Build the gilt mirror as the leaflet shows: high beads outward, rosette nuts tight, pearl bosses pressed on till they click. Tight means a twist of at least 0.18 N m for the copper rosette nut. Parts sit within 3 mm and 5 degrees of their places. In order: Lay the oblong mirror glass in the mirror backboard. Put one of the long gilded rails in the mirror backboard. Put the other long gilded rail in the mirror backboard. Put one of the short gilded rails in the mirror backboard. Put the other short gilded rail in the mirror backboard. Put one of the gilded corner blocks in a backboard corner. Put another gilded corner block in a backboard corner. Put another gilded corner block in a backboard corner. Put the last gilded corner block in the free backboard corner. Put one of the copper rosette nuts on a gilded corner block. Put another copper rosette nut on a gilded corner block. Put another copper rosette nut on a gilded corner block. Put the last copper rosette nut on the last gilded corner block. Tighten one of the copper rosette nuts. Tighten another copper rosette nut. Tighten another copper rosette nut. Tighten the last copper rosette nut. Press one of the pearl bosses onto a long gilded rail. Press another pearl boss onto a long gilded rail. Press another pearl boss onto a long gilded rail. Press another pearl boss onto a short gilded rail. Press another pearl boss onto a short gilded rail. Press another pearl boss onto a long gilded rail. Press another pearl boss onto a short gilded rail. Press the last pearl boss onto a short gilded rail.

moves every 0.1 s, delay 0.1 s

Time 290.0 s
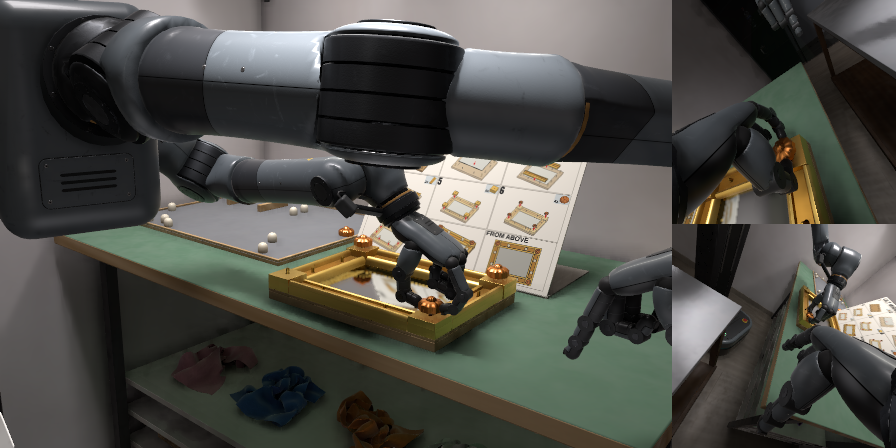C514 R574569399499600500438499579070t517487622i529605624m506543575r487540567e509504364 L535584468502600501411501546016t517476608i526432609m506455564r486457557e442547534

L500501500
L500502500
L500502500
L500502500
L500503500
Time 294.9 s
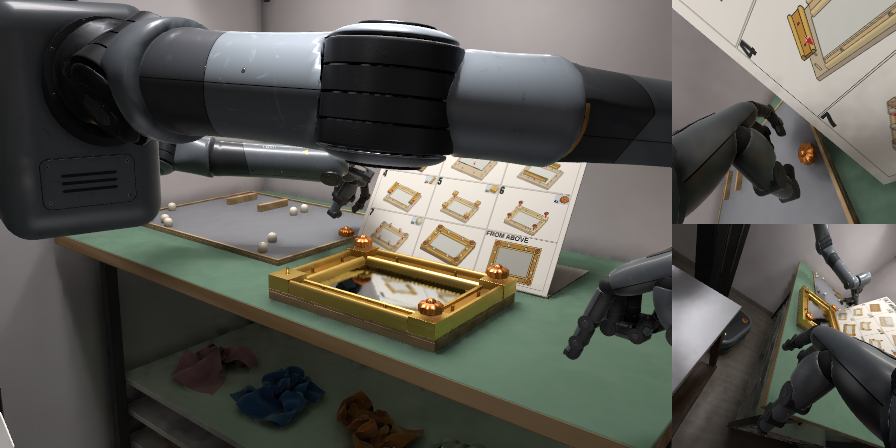C514 R574569399499600500438499579070t517487622i529605624m506543575r487540567e509505364 L505582606475593525449509415027t517484608i527424609m506456575r487460566e414541563

L500501499
hold
L500501500
L500504500
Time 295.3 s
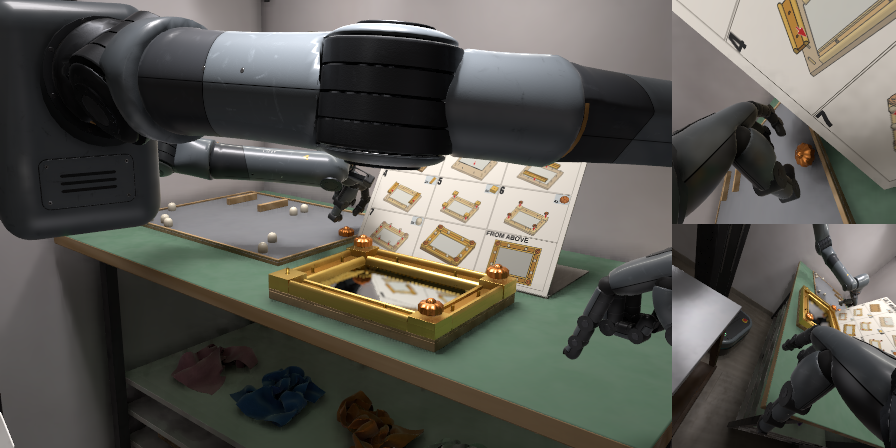C514 R574569399499600500438499579070t517487622i529605624m506543575r487540567e509505364 L505583606476593526449510415027t517484608i527424609m506456575r487460566e414541562

L499508500499500500500
L499513500
L500517500
L500516499
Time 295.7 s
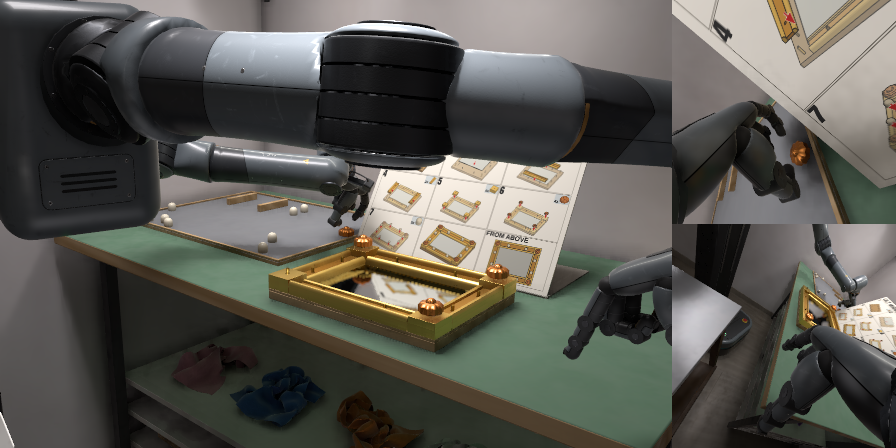C514 R574569399499600500438499579070t517487622i529605624m506543575r487540567e509505364 L505587607476594525449509415027t517484608i527424609m506456575r487460566e414542562

L500513499
L500509500
L499505500
L499502500
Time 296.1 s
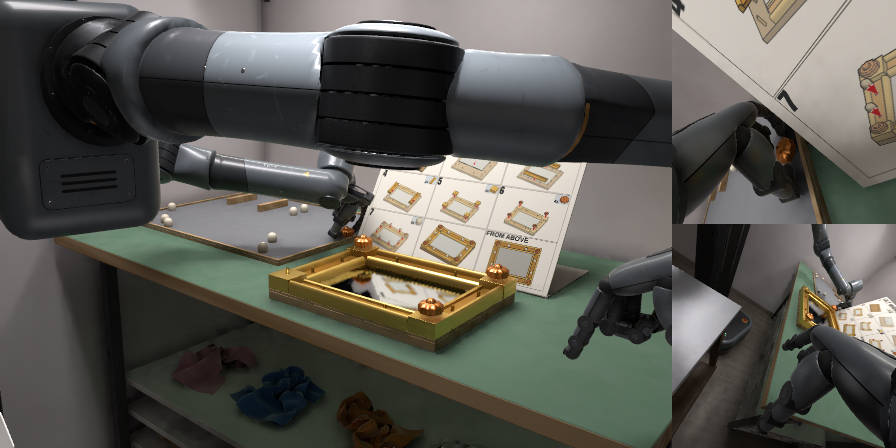C514 R574569399499600500438499579070t517487622i529605624m506543575r487540567e509505364 L505592606476594525448510415027t517483608i527424609m506456575r487460566e414544560

hold
hold
Lt500495500i499505500
Lt500490500
Lt500492500i499505500
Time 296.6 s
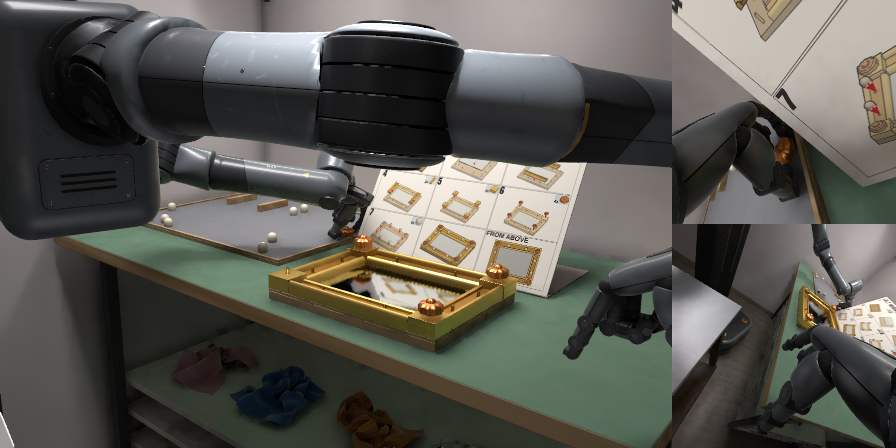C514 R574569399499600500438499579070t517487622i529605624m506543575r487540567e509505364 L505593606476594525448510415023t517481607i526427609m506456575r487460566e414544560

Lt500499500i499505500
Lt501502500i500504499
Lt501495498i499509496m500500497r500500498
L499495500t502487496i499514494r500500497
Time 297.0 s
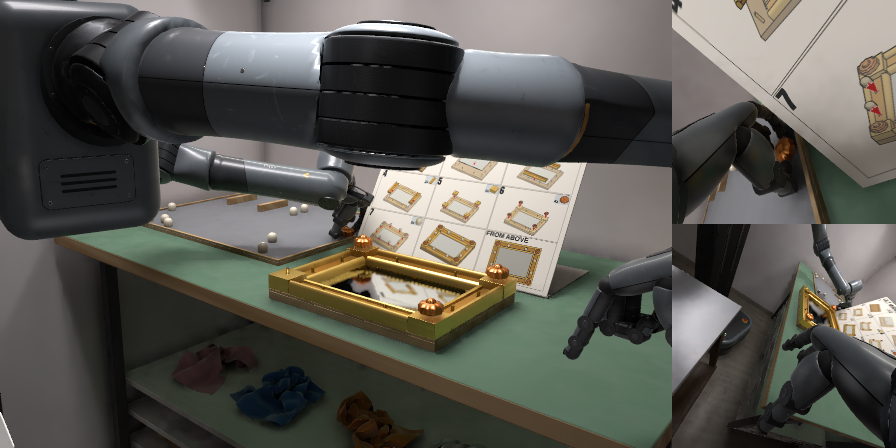C514 R574569399499600500438499579070t517487622i529605624m506543575r487540567e509505364 L505593606476594525449510415018t517478607i526430609m506456575r487460566e414544560

L500482500t502485496i499514494m500500497
L499469498500503500500t503484495i499514495m500500497r500500497e494489509
L496459493500509500500t503489496i499509497m500500497r500500497e485486513
L492462487500515500500t503492498i500506499m500500497e475488514
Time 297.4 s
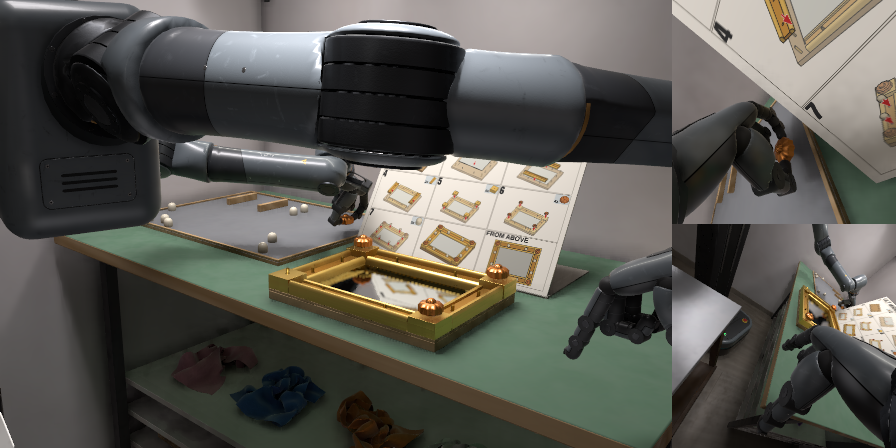C514 R574569399499600500438499579070t517487622i529605624m506543575r487540567e509505364 L505583606477594526445509417016t515477608i526432608m506456571r487460562e413542562

L489475480499521500500t503492497i500508497m500500497r500500497
L488486477499525500500t502491497i499509497m500500497
L488492477500526500500t502490497i499510496m500500497r500499497
L488496476500527499500t502490496m500500497
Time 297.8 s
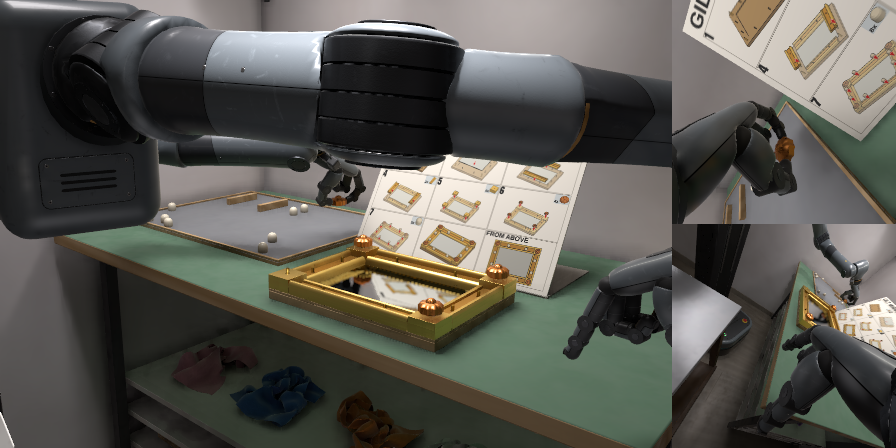C514 R574569399499600500438499579070t517487622i529605624m506543575r487540567e509505364 L500573597486594532421509439016t516476608i526432609m506456567r487459559e399538568

L488498475499527499500t503489496i499511495
L489499475499526500500i499511496m500499498r500499499
L490500476499526500500t503490496i499510496e472481505
L490500476499527500500r500499499
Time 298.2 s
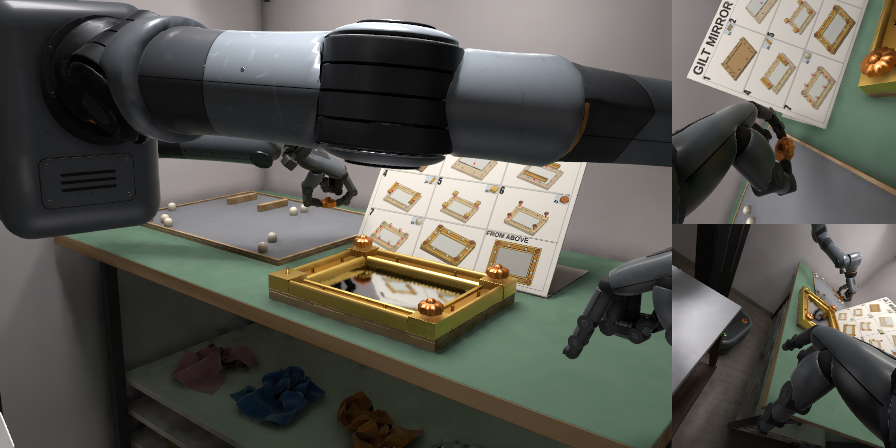C514 R574569399499600500438499579070t517487622i529605624m506543575r487540567e509505364 L496573586500594535404509475016t516476608i526432609m506456564r487458557e384534570

L490500475499527500500
L491499475499527500500
L491500475499526500500
L492500475499526500500
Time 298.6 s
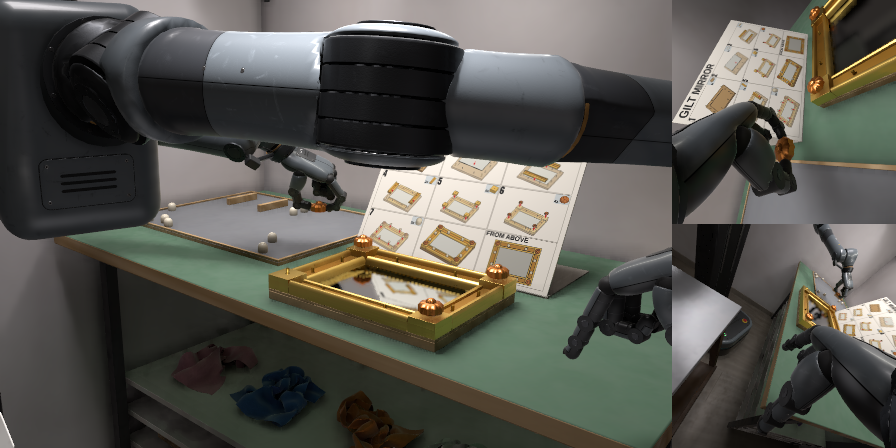C514 R574569399499600500438499579070t517487622i529605624m506543575r487540567e509505364 L492573575513594532402508516016t516476608i526432609m506455563r486457556e374524571

L492500475499527500500
L493499475499527500500
L493500475499527500500
L494500475499527500500
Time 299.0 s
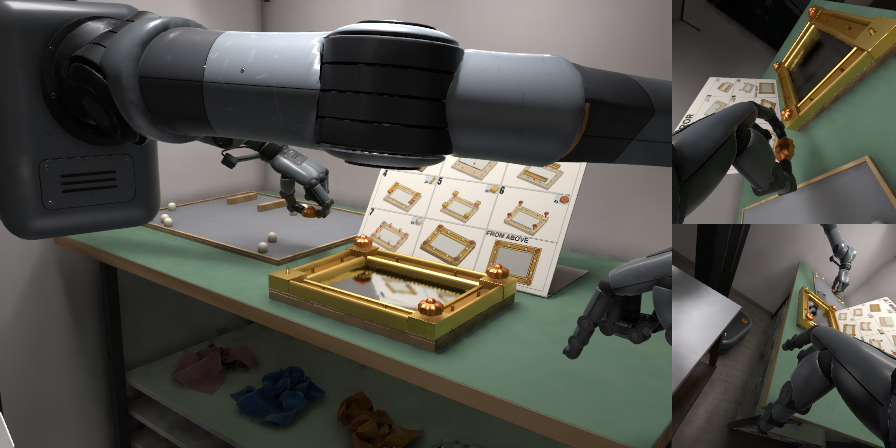C514 R574569399499600500438499579070t517487622i529605624m506543575r487540567e509505364 L489573563524594524416508553016t516476608i526432609m506455563r486457556e371513573

L494499474499527500500
L494499474499527501500
L495499474499527500500
L496499473499527500500t503491497
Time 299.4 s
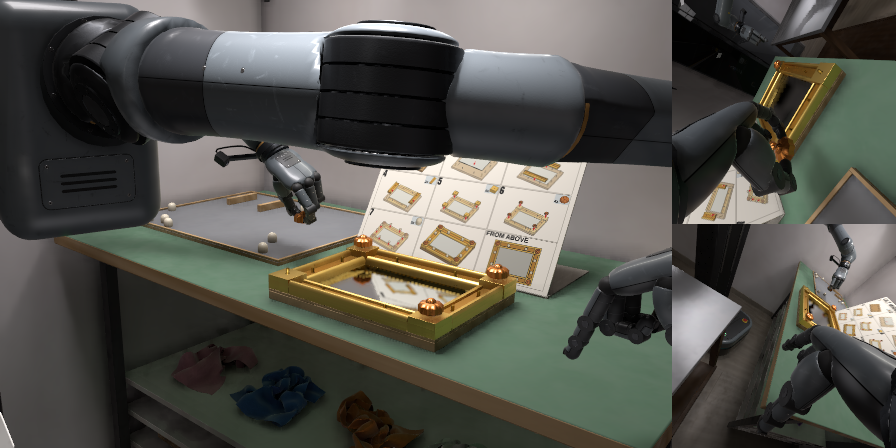C514 R574569399499600500438499579070t517487622i529605624m506543575r487540567e509505364 L486573552531594513444507582016t516476608i526432609m506455563r486457556e373509574

L496499473499527500500
L496499474499527500500
L497499474500526500500
L498499473500526500500e525513501
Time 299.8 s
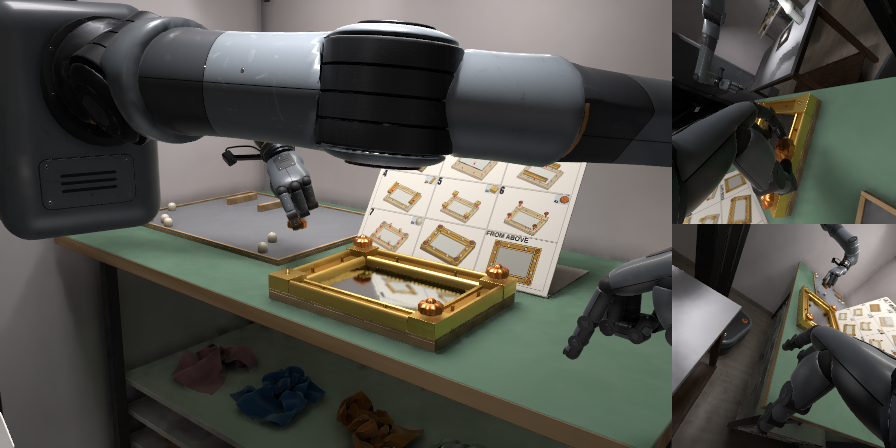C514 R574569399499600500438499579070t517487622i529605624m506543575r487540567e509505364 L484573540534594499481508598017t517476608i526432609m506455563r486457556e379515575

L497500472500527501500e527511501
L498499472500527500500e528511500
L498500473500526500500
L498500472500526500500
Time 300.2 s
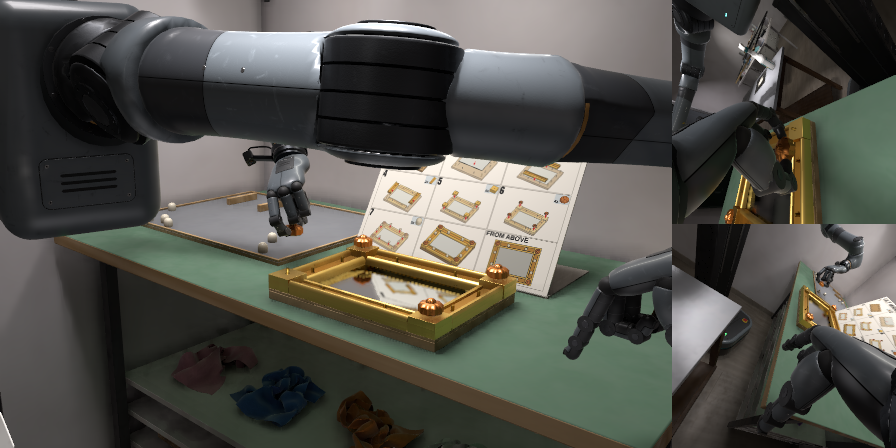C514 R574569399499600500438499579070t517487622i529605624m506543575r487540567e509505364 L483573527531594486522507597017t517476608i526432609m506455563r486457556e390520575

L498500471500526500500
L499502471500526500500
L500505471500525500500
L500511478500520500500
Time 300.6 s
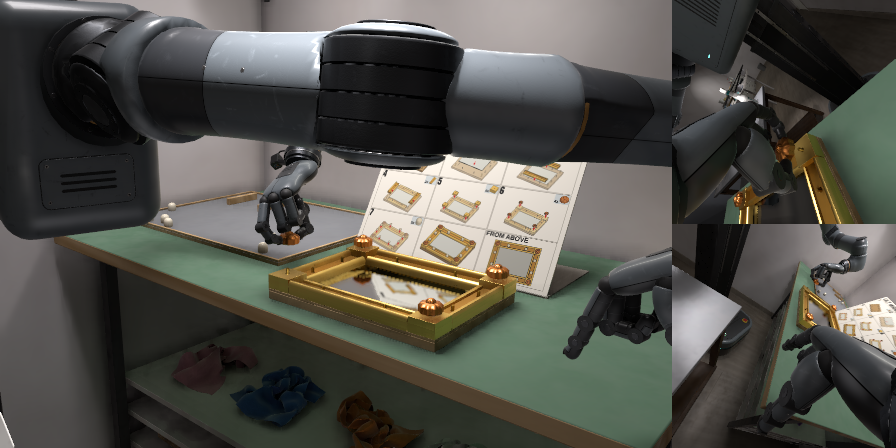C514 R574569399500600500438499579070t517487622i529605624m506543575r487540567e509505364 L482574514523594475558507581017t517476608i526432609m506455563r486457556e404526573

L499519490
L499518497
L499509500500500500500t502492497i500508498
Lt502493497i500507498
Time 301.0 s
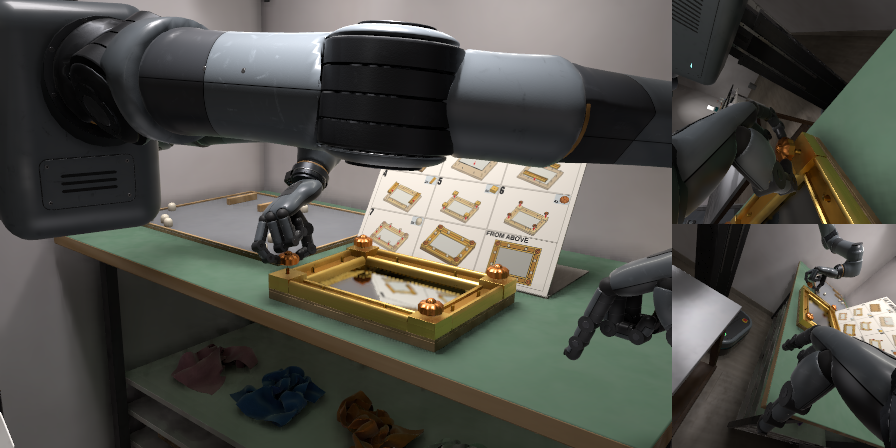C514 R574569399499600500438499579070t517487622i529605624m506543575r487540567e509505364 L482580509519594473568507573017t517476608i526432609m506455563r486457556e411530569

Lt501496498i499504499
hold
hold
hold
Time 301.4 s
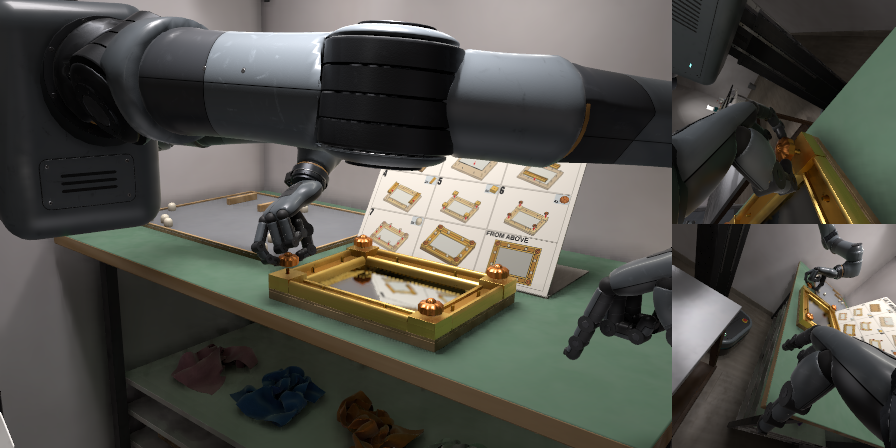C514 R574569399499600500438499579070t517487622i529605624m506543575r487540567e509505364 L482581509519594473568507573017t517476608i526431609m506455563r486457556e412530569

L500502500
L500505499
L500505499
L500503500
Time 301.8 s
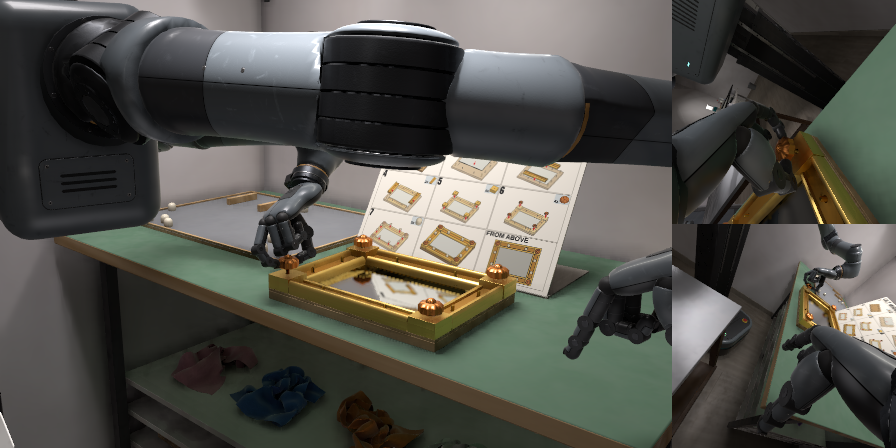C514 R574569399499600500438499579070t517487622i529605624m506543575r487540567e509505364 L482582509519594473568507573017t517476607i526431609m506455563r486457556e412531569

L499502501
L499503500
L500503500
L500500500t502495498i500507497
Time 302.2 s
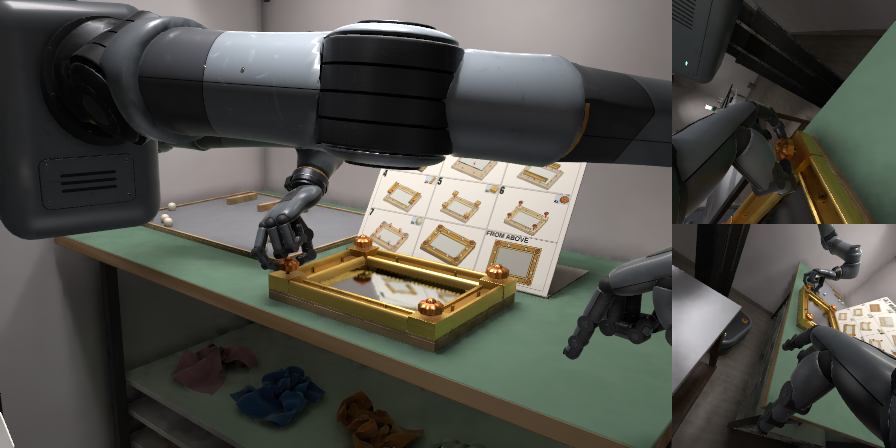C514 R574569399499600500438499579070t517487622i529605624m506543575r487540567e509505364 L482583509519594473568507573017t516476607i526431609m506455563r486457556e412531569

Lt502494498i499508497
hold
hold
hold
hold
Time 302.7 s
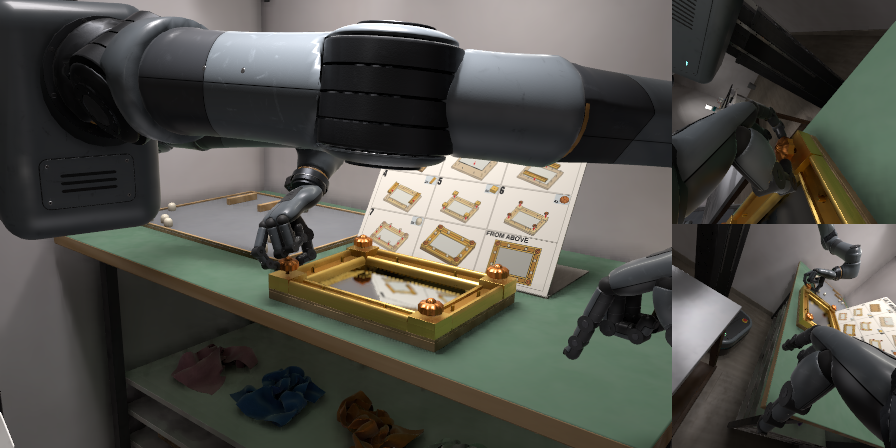C514 R574569399499600500438499579070t517487622i529605624m506543575r487540567e509505364 L482583509519594473568507573017t517476607i526431609m506455563r486457556e412531569

L500501501t502495498
L499502502t502496499i500506499
Lt502495498i500506498
L499502501t502494498i500508497
